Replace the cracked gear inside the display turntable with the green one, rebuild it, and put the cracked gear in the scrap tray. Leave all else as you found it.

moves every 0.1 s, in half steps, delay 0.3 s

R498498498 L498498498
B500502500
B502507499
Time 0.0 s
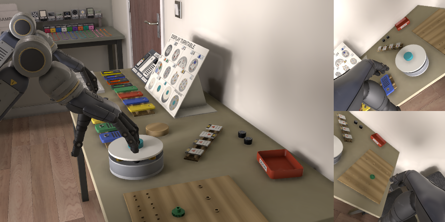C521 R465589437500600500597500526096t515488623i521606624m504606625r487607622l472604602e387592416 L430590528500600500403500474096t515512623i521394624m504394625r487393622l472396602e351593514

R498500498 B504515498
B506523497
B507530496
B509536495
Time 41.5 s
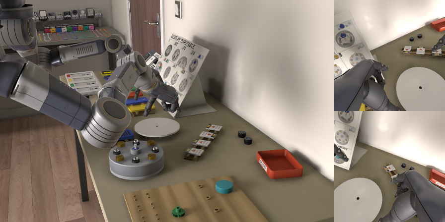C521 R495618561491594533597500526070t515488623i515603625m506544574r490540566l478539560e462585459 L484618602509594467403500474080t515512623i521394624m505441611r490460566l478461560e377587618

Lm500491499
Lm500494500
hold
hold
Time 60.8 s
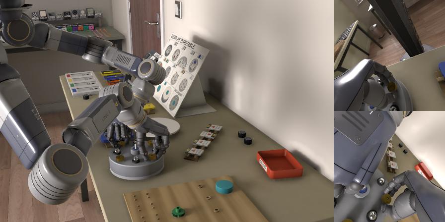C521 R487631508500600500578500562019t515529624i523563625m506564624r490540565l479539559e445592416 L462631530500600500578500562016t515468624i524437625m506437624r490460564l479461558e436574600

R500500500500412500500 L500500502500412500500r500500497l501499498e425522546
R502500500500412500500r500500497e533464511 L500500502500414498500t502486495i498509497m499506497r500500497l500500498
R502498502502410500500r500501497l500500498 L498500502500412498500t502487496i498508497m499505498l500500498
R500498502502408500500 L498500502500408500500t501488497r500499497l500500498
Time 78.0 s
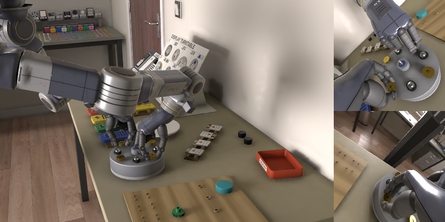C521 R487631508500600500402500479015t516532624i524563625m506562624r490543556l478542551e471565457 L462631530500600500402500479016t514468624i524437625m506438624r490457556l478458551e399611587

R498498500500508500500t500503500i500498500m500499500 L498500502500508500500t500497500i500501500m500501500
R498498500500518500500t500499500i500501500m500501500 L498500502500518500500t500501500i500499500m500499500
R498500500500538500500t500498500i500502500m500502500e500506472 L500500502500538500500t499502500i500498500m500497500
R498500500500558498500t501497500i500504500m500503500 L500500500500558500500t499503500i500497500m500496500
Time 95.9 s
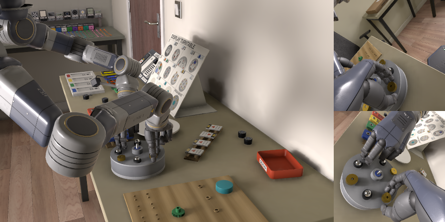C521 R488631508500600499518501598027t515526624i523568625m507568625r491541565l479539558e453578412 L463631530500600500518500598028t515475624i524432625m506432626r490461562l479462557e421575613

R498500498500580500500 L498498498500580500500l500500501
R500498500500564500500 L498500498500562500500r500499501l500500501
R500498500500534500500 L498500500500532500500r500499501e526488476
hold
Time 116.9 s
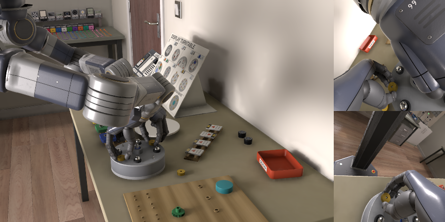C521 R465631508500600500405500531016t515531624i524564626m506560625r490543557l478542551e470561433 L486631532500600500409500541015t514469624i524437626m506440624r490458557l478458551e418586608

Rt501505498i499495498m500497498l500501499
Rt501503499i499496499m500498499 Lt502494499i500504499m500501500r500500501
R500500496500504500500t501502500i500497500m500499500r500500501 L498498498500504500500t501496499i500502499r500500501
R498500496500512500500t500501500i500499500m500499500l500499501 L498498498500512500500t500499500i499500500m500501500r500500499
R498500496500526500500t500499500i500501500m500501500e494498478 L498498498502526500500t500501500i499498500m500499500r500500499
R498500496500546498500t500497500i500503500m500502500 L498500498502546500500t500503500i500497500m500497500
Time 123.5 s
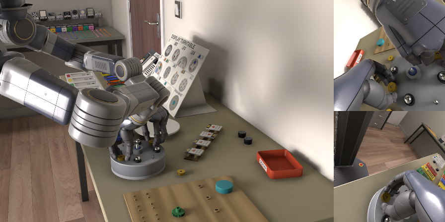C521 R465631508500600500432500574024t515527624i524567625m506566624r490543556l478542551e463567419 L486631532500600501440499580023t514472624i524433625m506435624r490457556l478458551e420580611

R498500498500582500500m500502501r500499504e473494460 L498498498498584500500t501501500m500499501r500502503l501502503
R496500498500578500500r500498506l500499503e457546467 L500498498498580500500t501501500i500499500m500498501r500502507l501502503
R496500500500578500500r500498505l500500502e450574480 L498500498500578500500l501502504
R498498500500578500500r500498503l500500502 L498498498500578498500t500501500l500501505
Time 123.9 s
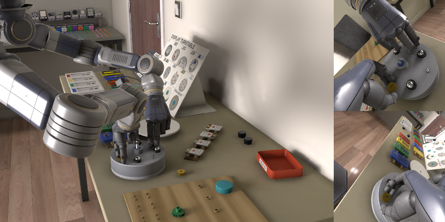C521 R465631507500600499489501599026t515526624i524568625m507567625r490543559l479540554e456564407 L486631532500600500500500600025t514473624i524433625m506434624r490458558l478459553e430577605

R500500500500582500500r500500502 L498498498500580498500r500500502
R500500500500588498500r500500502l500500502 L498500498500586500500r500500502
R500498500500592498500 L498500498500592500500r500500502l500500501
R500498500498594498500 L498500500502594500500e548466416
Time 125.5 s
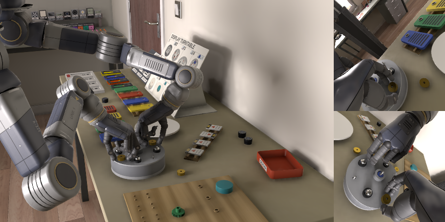C521 R464631507500600500599500510026t515526624i524567625m506567625r490540566l478539560e437606430 L486631531500600500600500500026t515474624i524432625m506433625r490460566l479461560e454565570

R500498498500496500500t500507498i499498499m500498499r500500499l501501499 L498500500500496500500t500497499i499502499m500501499
R500500500500490500500t501513496i499495498m499496497r500500497l501500497 L500500500500490500500t501493498i499504499m500502499r500500498l500500498
R500500500500478500500t500508498i499497499m500498499l501501497 L500498500500480500500t501493498r500500497l501500497
R500498500500446500500t500509498m500498499r500500497e513464439 L498498500500448500500t501493498i499506498m500503499e489508537
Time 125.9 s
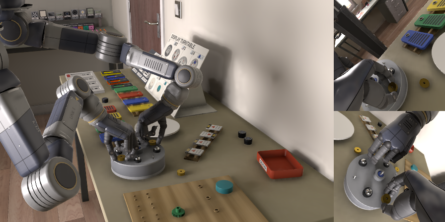C521 R464631507500600500599500512020t516528625i524563625m506563625r490540566l478539559e437606429 L486631531500600500600500502019t515470624i524436626m506437625r490460566l479461560e453565570

R502498500500414500500t500511497i499496499m500497499r500500497l501500497 L498500502500414500500t501492498i499507498m500504499r500500497l501499497
R500500500502400500500t501513496i499495498m500496498l500500498e528412401 L498500502500400500500t501489498i499508498m500504499r500500497
R500500500502398500500t501515495i499494498m500495498r500500497l500500498 L498498502500398500500t501489497l500500497e449530588
R500500500500404500500t501517495i499493498r500500497l500500498 L498498502498404500500t502487496i498508497m500504498r500500497l500500498
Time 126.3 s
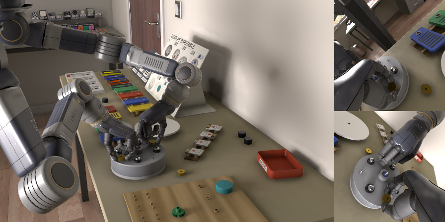C521 R464631507499600499587501549017t516530624i523562625m506562624r490540562l479540556e439598418 L486631531500600500592500540017t515469624i524437625m506438624r490460563l480461557e451567579

R500498500500410502500t501517495m500494498l500501498 L498500502498410500500t502488497i498507498m500503499l500500498
R502498500502416502500t501518495i499491498m499493498r500501497l500501498e548408492 L498498500500416500500t502491497i498506498r500499497l500499498e441526561
R502498500502420500500i499490497m499492497 L498498500500422500500m500502499
R502498500502422500500 L498500500500422500500i499507498l500499498e445516546
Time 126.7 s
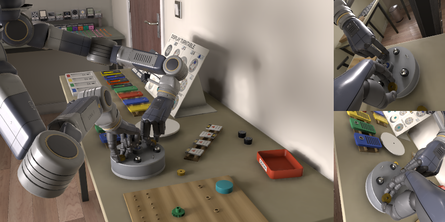C521 R464631507500600498533502595016t516531624i523563625m506562624r490540559l479540553e449575405 L487631531500600500542500591016t515468624i524437625m506439624r490460559l479461554e438575596

R502500502502418500500t500515495m500493497r500501499l500501499 L498500500500416500500r499499498
R502500502502410500500t500512496i498493498m500495498 L498500500500410500500t502489497m500503499l500499499
R500498502502406502500t499510497r499501499 L496500500500410500500t502487497i499508498m500504499r499499499e443546511
R500498502500408502500m500496499r499501499 L496500500500410500500t502485495i498509497m500505498r500498499l500499500e447570486
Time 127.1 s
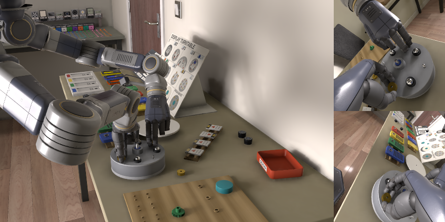C521 R465631507500600499473501596015t516532624i524563625m506561624r490541557l478541552e457567409 L486631532500600501482499598016t515469624i524437625m506439624r490459557l479459552e426578607

R500500502500410500500t499510497 L498498500500412500500t503483495i498510497m500506498
R500500502502416500500r500501500 L498498498500416500500t503484495
R500498502500434500500t499509497e527486566 L498498498500434500500t503485495
R500498502500466500500 L500498498500466500500t503486496i498509498
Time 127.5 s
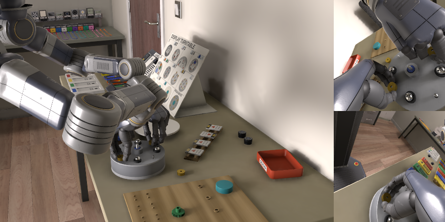C521 R465631507500600499418500558016t516532624i523563625m506562625r490542556l478542551e465568424 L486631532500600500425500566015t515468624i524437625m506439624r490457556l478458551e415589607

Lt503487496i498508498m500504498
hold
Rt500511497i499491497 Lt502489497i499506498m500503499
R500500500500504500500t500506499i499495499m500497499 L498500500502504500500t501494499i500504499m500502500
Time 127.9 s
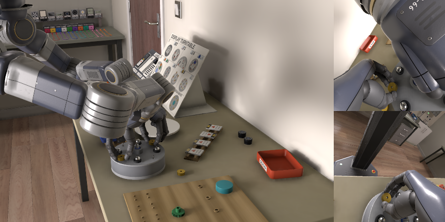C521 R465631507500600500405500531016t516532624i523563625m506562625r490543556l478542551e468566432 L486631532500600499408500540015t515469624i524438626m506439624r490457556l478458551e414594603

R498498500500510500500t500501500i500499500m500499500 L498500500502510500500t500499500i500501500m500501500
R498498500500524498500t500498500i500502500m500501500 L500500500500526502500t500501500i500499500m500499500
R500500500500546498500t500497500i500503500m500503500 L500500500500546502500t500502500i499497500m500497500
R500500498500564500500t500497500i500504500m500504500e475508442 L498500500500564500500t500503500i500496500m500496500
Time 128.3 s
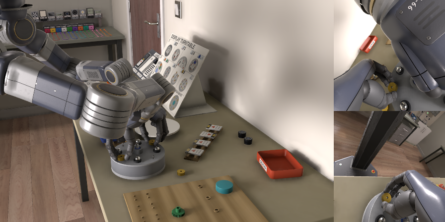C521 R465631507500600500406500534017t516531624i524564626m506562625r490543556l478542551e468567431 L486631532500600500410501543017t515470624i524437626m506439625r490457556l478458551e414594604

R498500498500578500500 L498500498500578500500t500503500m500496500
R498500498500586500500e462502429 L500500498500586500500i500498500m500497500
R498498498502590500500m500501500r500499502l500499501 L500498498500590500500t500501500i500498500
R500498498500590500500t500499500m500501500 L498498498500590500500i500498500r500501502l500501501
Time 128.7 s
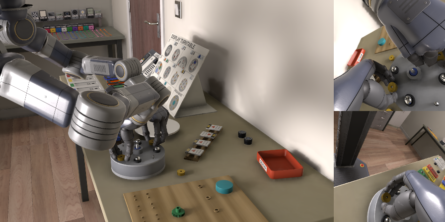C521 R465631507500600499430501572024t516528624i524568626m506566625r490543556l478542551e462568419 L486631532499600500438499579023t515473624i524434626m506435625r490457556l478458551e418586608

R496498498500584500500r500500503l500500503 L498498498498586500500r500502502l500501502
R496500498500580500500t500499500r500500503l500500503e467518468 L498498498498582500500m500499500r500502504l501502503
R496500500500578500500r500500504l501499503e460552481 L498500498500578498500l501502505
R498500500500578500500t500499500l500500502 L498500498500578498500i500501500r500501507
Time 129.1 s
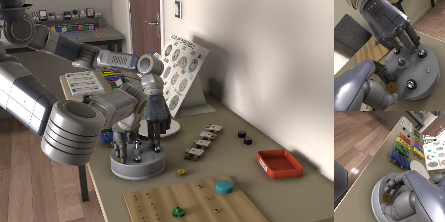C521 R465631507500600499489501599025t516527624i524568626m506567625r490542558l478541552e455567407 L487631532499600500499500600027t515474624i524431626m506434625r490458557l478459552e429580603

R500500500500582498500l500500502 L498498498500582500500m500499501l500500503
R500498500500588498500r500500502l500500502 L498498498500588500500l500499503e562464427
R502498498500592498500 L498500498500590500500r500500502l500500502
R500498500498594498500m501501500r500500502 L498500498500592500500
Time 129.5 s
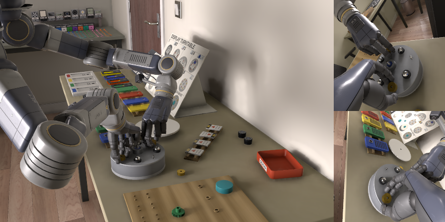C521 R464631507499600500547501589026t515526624i524568626m506567625r490542562l478541556e446581405 L486631531500600500556500583027t515474624i524432626m506433625r490460564l479461557e441575592

R498500500498592500500l501500501 L496500500502590500500r500500501l501500501e540468421
R496502500498586500500r500499501 L496498500502584498500
R496502498498562498500r500499501 L498498500500562498500
R496502498498530498500l500499501 L498498500500528500500
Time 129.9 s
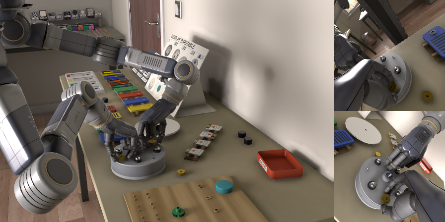C521 R465630507499600501592500538027t515526624i524568626m506568625r490542564l478540557e438601420 L486631531500600500596500528027t515474624i524432626m506432626r490460566l478461559e451568575

Rr500499501
R500502500498500500500 L498500500500500500500
R498500500l501500501
hold
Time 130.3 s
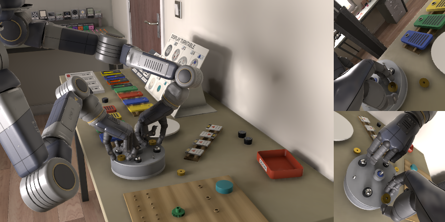C521 R464631507500600501600500510027t515526624i524568626m507568625r490541565l478539559e436606429 L486631531500600500600500500027t515474624i524432626m506432626r490460566l479460559e453566570

hold
hold
L496500502
hold
hold
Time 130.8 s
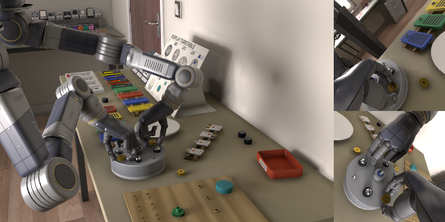C521 R464631507500600500599500510027t515526624i524568626m507568625r490540566l479539559e436606430 L486631531500600500600500500027t515474624i524432626m506432626r490460566l479460559e453566570

hold
R500500500500498500500t500504500i500494500m500495500 Lt500495500i500506500m500506500
L496498500500498500500
R498498500500498500500t500504500m500495500 Lt500495500
R498498500500496500500t500501499m500500499 L498500500500496500500t501497499i499503499m500501499
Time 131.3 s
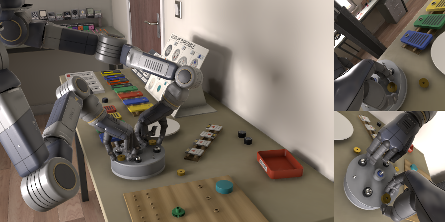C521 R464631507500600500599500511026t515527624i524567626m507568625r490540566l479539559e436606429 L486631531500600500600500500025t515473624i524433626m506433626r490460566l479460559e453566570

R498498500500490500500t500507498i499496498m499498498r500500499l500500499 L498500500500490500500t501491497i499504498m500503498r500500498l500500498
R498500500500480500500t500508498r500500497l500500497e510484475 L498498500500480500500t501488496i499506497m500505497r500500497
R500500500500448500500 L498498500500448500500t501491498i499504499m500504499l500500497e485510537
R500498500500414500500t500509498i499496499m500498500r500500497 L498498500500414498500t501489497i499506498m500505498r500500497
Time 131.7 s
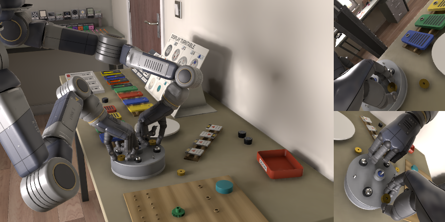C521 R464631507500600500599500515019t516529624i524563626m506564624r490540566l479539559e436606428 L486631531500600500600500505018t515470624i524437626m506437625r490460566l479460559e453566571

R500498500500398500500t501511497i499495499m500497500r500500497l501501498 L498498502500400500500t502488497r500500497l501500498e458530582
R500500500500398500500t501513496i499494498m500496499l501501498 L498498502498398500500i499507498m499506498l501499498
R500500500502404500500t501514496i499492498r500500497l501501498 L500498502500404500500t502487496r500500497l501499498e440534579
R500498500502410502500t501515495i499491497m500495498r500500497l500500498 L498498502500410500500t502485496i499508498m499507497l500500498
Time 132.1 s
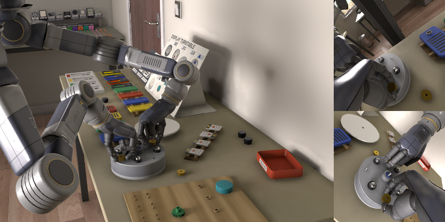C521 R464631507500600499576501565017t515530624i523563625m506562624r490540562l479540556e441593412 L486631531500600501583500556017t514469624i524438625m507437625r490460562l479460556e447571583

R500498500502416502500t502517495i499490497m500494498l500500498 L498498502500416500500t501489497i499507498m500506498r500500497l500500498e438528559
R502498500502422500500t502516495r500501497l500500498 L498498502500420500500t501490497i499506498m500505498l500500498
R502498500502422500500i498489497m500493497l500501498e530474522 L498498502500422500500r500499498
R502498502500416500500t501516495 L498500502500418500500l500499499e443520539
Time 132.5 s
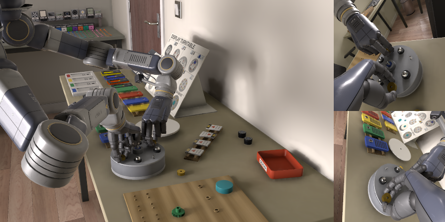C521 R464631507499600499518501598015t515532623i524563625m506561624r490540559l479540553e452570405 L486631532500600501528500596016t515468624i524438625m506438625r490460559l479460553e434578599

R500498502500410500500 L498500502500412500500t502489497i498508498m500506498l500499499
R500498502502406500500t500514495r499501499l500501499 L498500502500408500500t502488497r499499499e443542511
R498498502502408500500t500513496 L498500502500408500500l500499499
R498498502500410500500t500512497i498489497m500494498r499502499e540494579 L498498500500412500500r499499499
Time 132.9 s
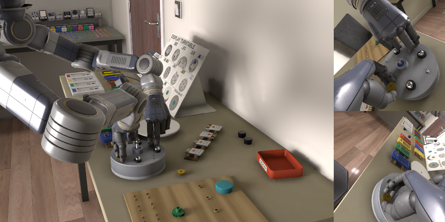C521 R465631507500600499457501590015t516532623i524563626m506561624r490541557l479541552e458567412 L486631532500600500466499594016t515468624i524437625m506437625r491459557l479459552e422583607

R498498502500414500500i498490497 L498498500502416500500t501489497r500499499
R500498500500434500500t501512497 L498498502500434498500t501491497i499506498r500498499
R500498500500468500500t501510497i498492498m500495498 L500498502500466498500t501492498m500505498
Rt501508498i499493498m500496499 Lt501494499i499504499m500503499
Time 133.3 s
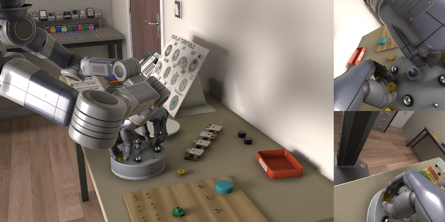C521 R465631507500600500410500544015t515532624i524563626m506561624r490543556l478542551e467567428 L486631532499600500416499553016t515468624i524437626m506437625r490458556l478458551e414592605

R500500500498498500500t500506498i499494498m500497498 Lt500495499r500500501l500501501
Rt500505498i499494498
Rt500504499i499495499m500498499 Lt500493498i499505499
R500498500500504500500t500502500i499497500 L498500502500504500500t500496499i500503499m500502499
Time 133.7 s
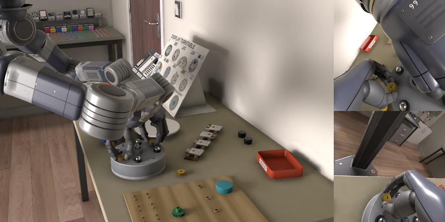C521 R465631507500600500405500530016t516532624i524563626m506562625r490543556l478542551e468567432 L486631532500600499408500540017t515469624i524437626m506437625r490457556l478458551e413595603

R500498500500512500500t500501500i500499500m500500501e499494490 L498500502500510500500t500499500i500501500m500501500r500500499l500499499
R498500498500526500500t500499500i500501500m500501500 L500500504502526500500t500502500i500499500m500499500
R498500498500546498500t500498500i500502500m500502500 L500500502502546500500t500503500i499497500m500497500
R500500498500566498500t500496500i500504500m500504500 L498500502500566500500t499504500i499496500m500496500
